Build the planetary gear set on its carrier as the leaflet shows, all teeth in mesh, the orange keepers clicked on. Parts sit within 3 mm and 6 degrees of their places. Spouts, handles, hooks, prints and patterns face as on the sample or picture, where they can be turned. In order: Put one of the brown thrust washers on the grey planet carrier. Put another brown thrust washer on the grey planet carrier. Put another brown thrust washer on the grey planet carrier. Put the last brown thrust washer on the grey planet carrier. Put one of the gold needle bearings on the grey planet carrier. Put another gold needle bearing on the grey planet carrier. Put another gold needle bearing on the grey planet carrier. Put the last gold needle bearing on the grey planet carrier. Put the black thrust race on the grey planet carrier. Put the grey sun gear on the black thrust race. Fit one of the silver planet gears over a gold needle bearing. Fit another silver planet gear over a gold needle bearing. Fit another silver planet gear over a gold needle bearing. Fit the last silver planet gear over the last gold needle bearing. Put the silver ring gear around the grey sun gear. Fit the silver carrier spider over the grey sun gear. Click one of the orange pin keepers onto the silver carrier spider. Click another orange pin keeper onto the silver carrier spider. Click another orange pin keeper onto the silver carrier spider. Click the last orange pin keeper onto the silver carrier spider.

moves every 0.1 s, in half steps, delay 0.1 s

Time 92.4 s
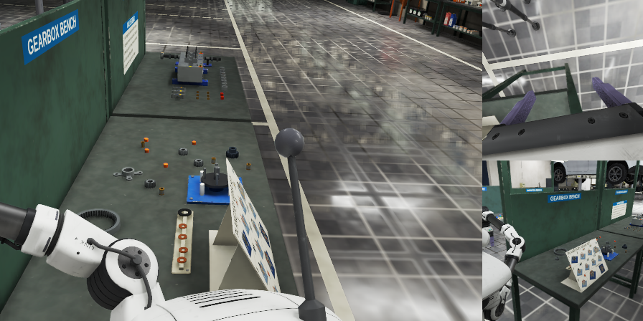C525 R389642384500600500401500486110e467625398

hold
R500496500
R500486500e500486500
R500472500e500472500
R500458500e500458500
R500450500e499454497
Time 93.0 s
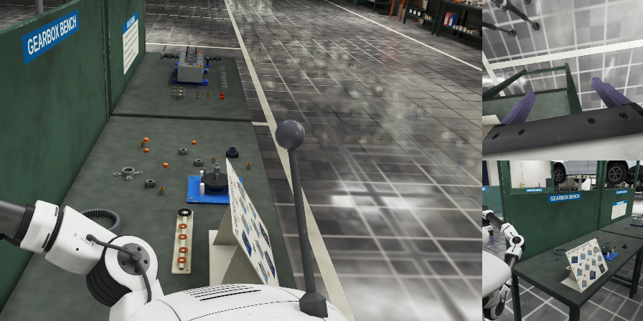C525 R389639384500600500401500486110e467622398

R500444500e497450495
R500448500e499452497
R500454500e500454500
R500458500e499456502
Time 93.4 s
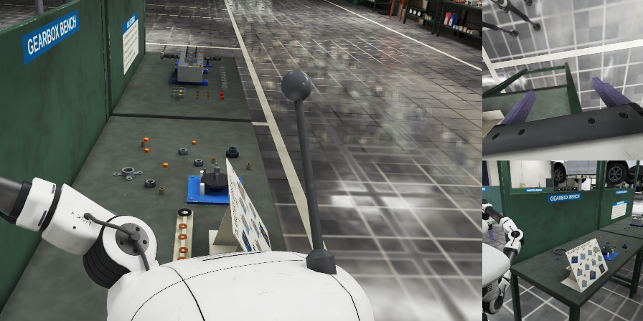C525 R389628384500600500401500486110e467613397

R500458500e500456500
R500456500e500456500
R500456500e500456500
R500456500e500456500
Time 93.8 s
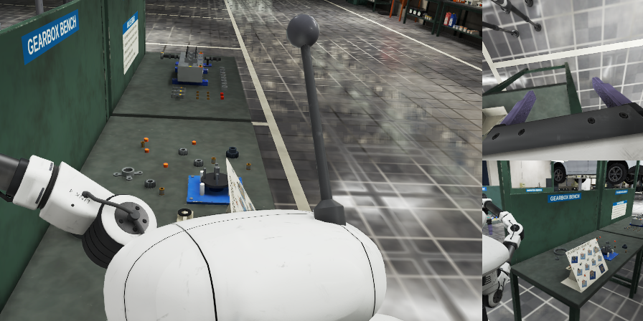C525 R389619384500600500401500486110e467604397

R500458500e500456500
R500458500e500456500
R500458500e500456500
R500464500e501460503
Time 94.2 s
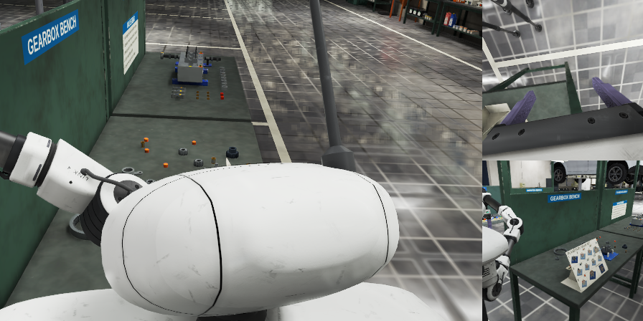C525 R389611384500600500401500486110e467595397

R500474500e502466507
hold
hold
hold
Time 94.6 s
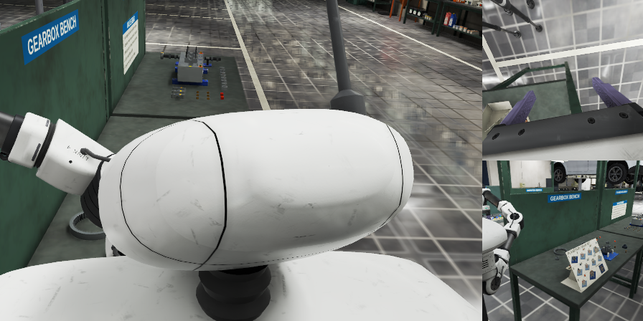C525 R389605384500600500401500486110e467588398

hold
hold
E497503
E478520
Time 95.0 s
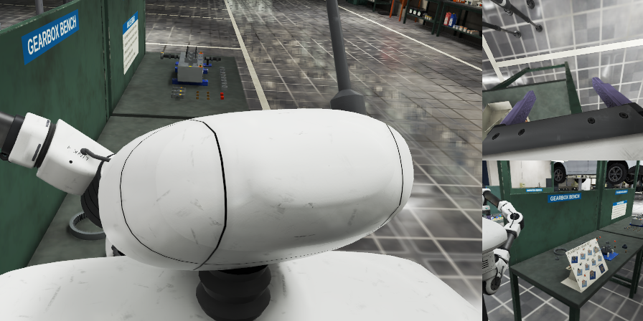C525 R389605384500600500401500486110e467589398

E448549
E415579
E396597
E398595
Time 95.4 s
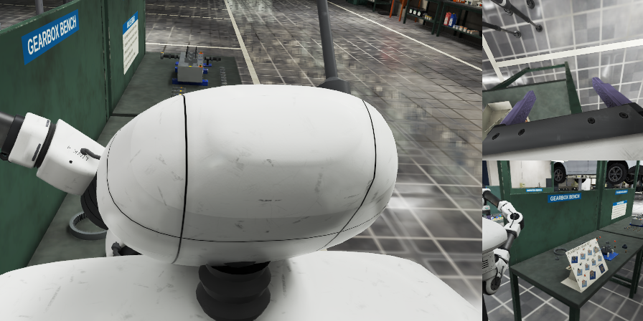C525 R389605384500600500401500486110e467589398

E423572
hold
hold
hold
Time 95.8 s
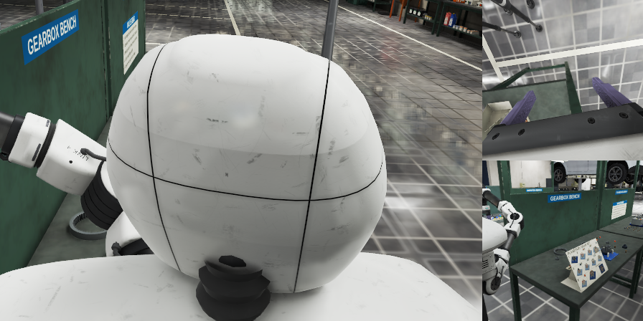C525 R389605384500600500401500486110e467589398

hold
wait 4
B501498500
B501496501
B502493501
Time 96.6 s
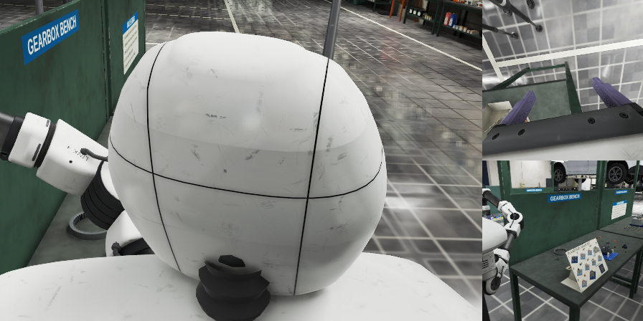C525 R389605384500600500401500486110e467589398

B502491501
B503488501
B503486502
B504484503
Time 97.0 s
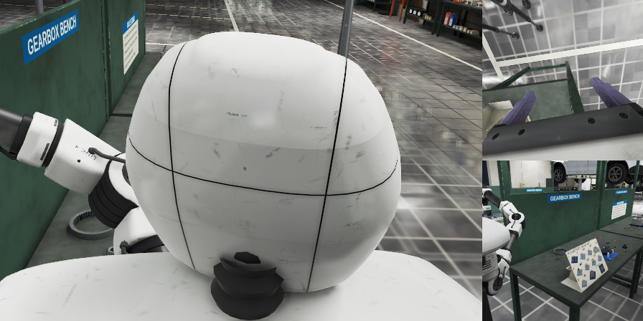C525 R392605385500600500401500486110e470589399

B505482503
B505480503
B506478503
B506476503
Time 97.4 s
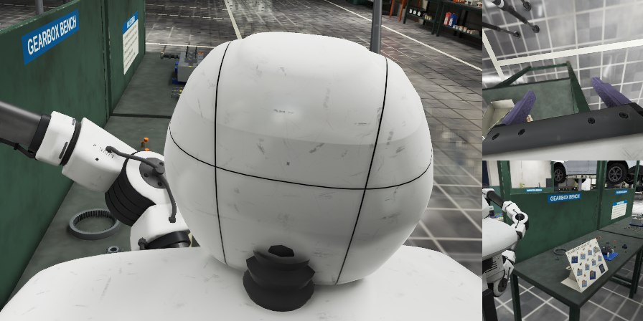C525 R397605387500600500401500485110e476589402

B507474503
B507472504
B508470504
B508468505
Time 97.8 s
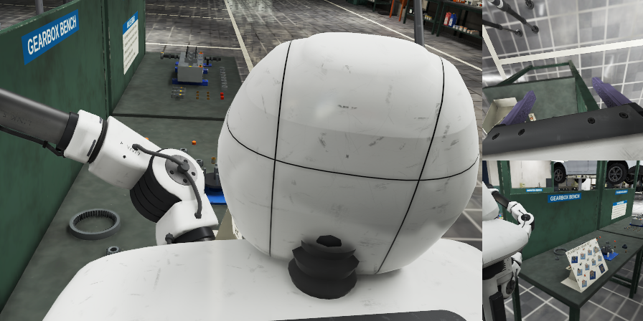C525 R406605390500600500401500484110e485589406

B509466505
B509464505
B510463505
B510462505
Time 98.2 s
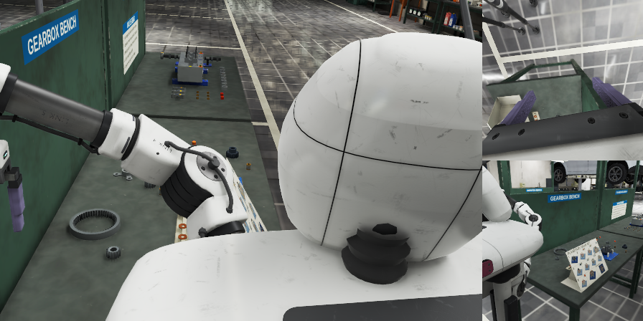C525 R417605394500600500401500483110e495589410

B511460506
B511459506
B511457506
B511456506
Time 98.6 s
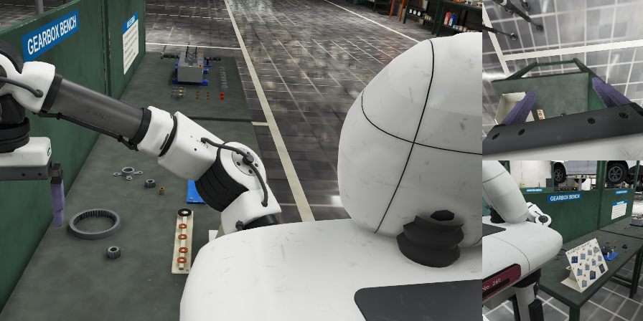C525 R430605399500600500402500481110e508589417

B512455506
B512454507
B512453507
B512452507
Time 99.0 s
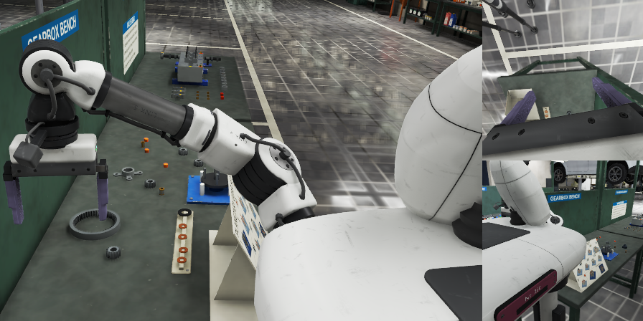C525 R445605404500600500402500480110e523589424

B513452506
B513451507
B513451507
B513450507
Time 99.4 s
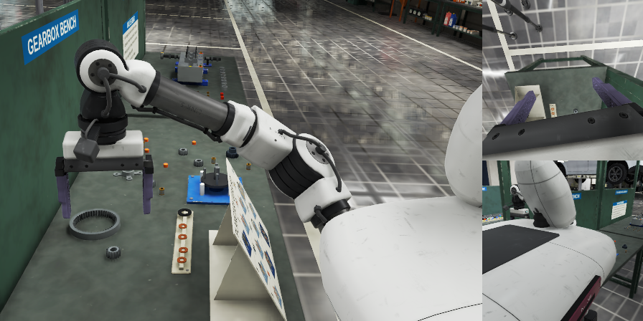C525 R461605411500600500402500478110e539589431

B514450507
B514449507
B513449507
B513449507
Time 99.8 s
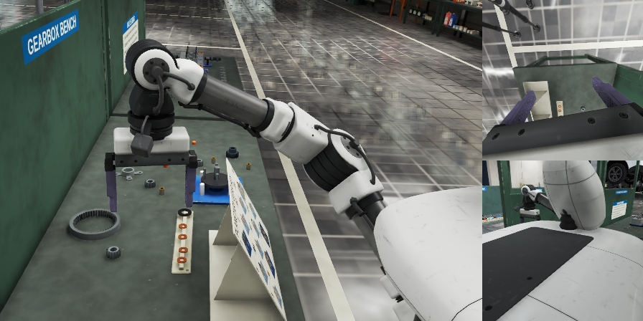C525 R478605418500600500403500476110e554589440

B513450507
B513450507
B513450507
B513450507
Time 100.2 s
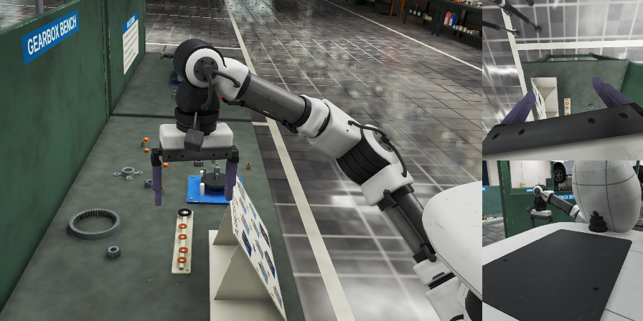C525 R494605425500600500403500474110e571589449

B513451507
B513452507
B513453507
B512453507
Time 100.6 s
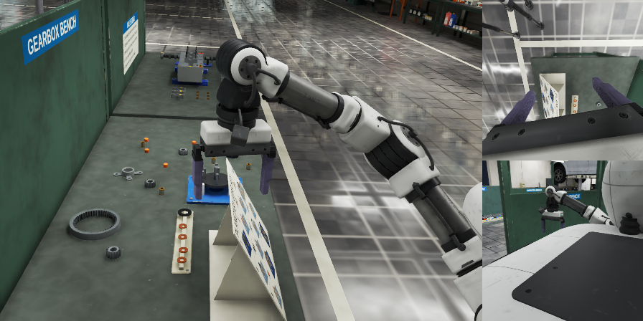C525 R510605433500600500404500472110e586589458

B512454506
B512455506
B512456506
B511457506
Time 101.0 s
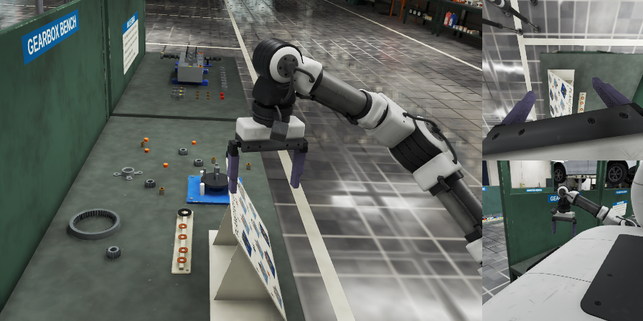C525 R525605440500600500404500470110e600589467

B511459506
B510460506
B510462506
B509463505
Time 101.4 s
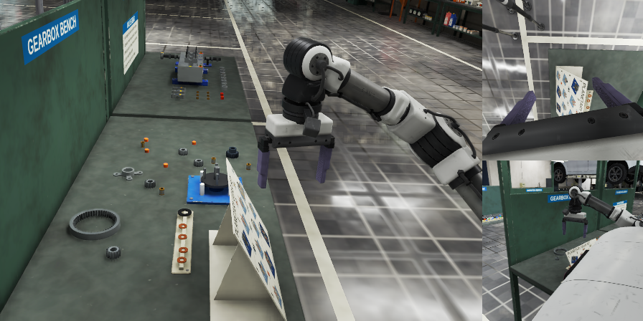C525 R538605447500600500405500469110e613589475

B509465504
B509466504
B509468505
B508470505
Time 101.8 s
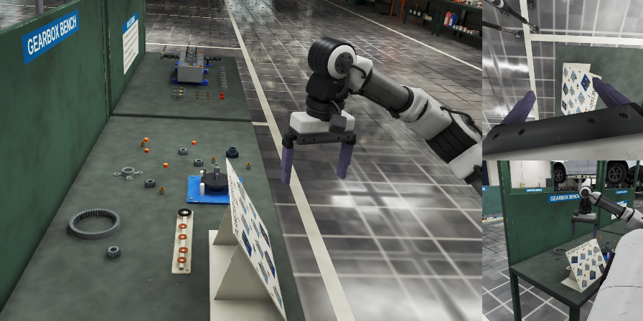C525 R549605453500600500405500468110e624589482

B507472504
B506474503
B506476503
B506478503
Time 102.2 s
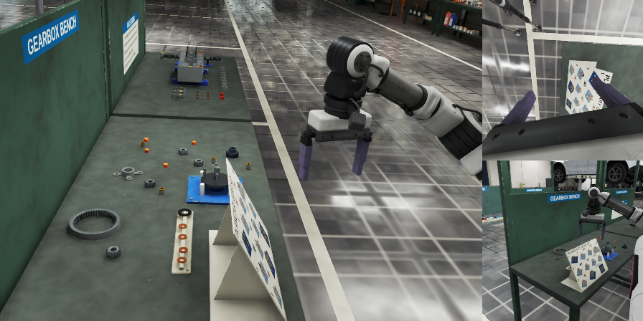C525 R558605458500600500406500466110e632589488

B506481503
B505483503
B504485502
B503486502
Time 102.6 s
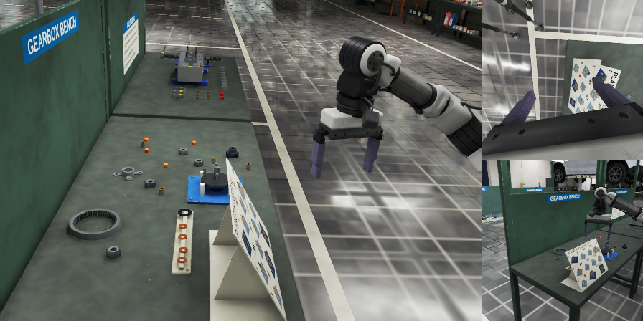C525 R564605462500600500406500466110e638589492

B502489501
B502491501
B502494501
B501496501
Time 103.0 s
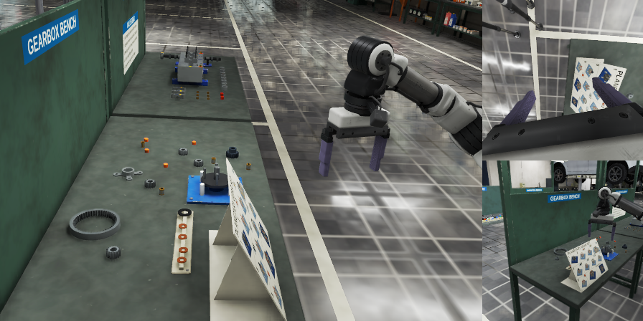C525 R568605464500600500406500465110e642589494

hold
hold
hold
hold
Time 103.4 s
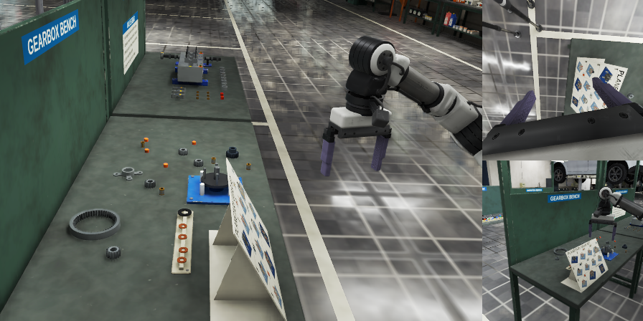C525 R569605464500600500406500465110e643589495

hold
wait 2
B502499502
B507497505
B514495510
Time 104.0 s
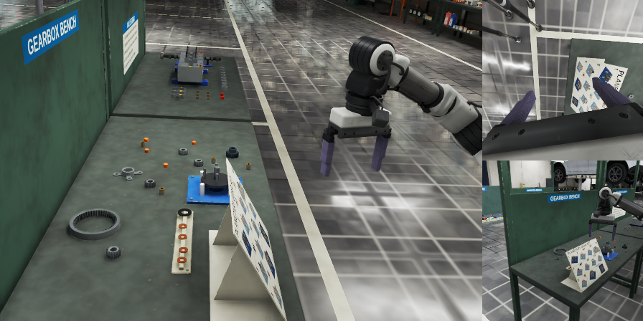C525 R569605464500600500406500465110e642589495

B521493515
B527491520
B532489524
B538487528
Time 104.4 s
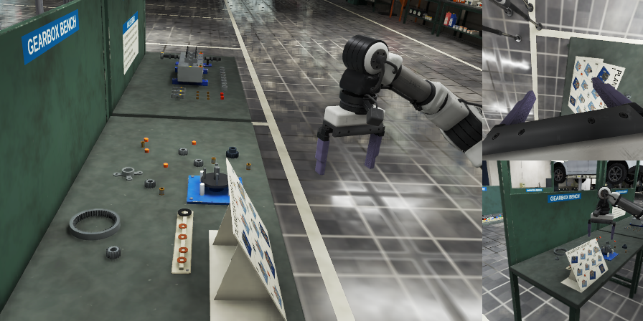C525 R566605466500600500408500462110e638589500

B543485531
B549484535
B553483539
B558482543
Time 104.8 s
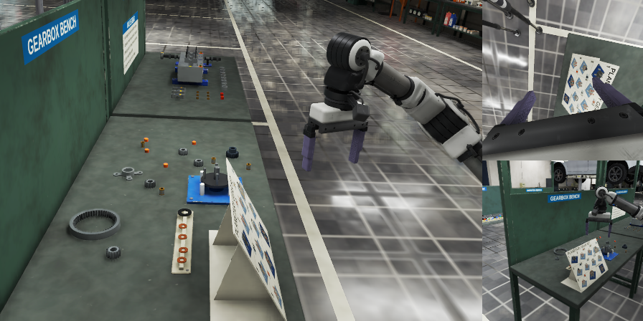C525 R558605471501600500411500454110e628589511

B561480545
B565479547
B568478550
B571478552
